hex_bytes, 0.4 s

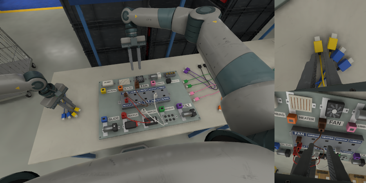R -6 483 478, 11 83 -55, 98 -1 19, 33. L -404 634 286, 13 99 -3, -24 0 -97, 18. Base. Head -11 57. Camera 644, 0 84 54, 100 0 0

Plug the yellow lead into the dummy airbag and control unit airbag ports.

800800800800800800BE87FF7FB80E800800800DC8800800800800800
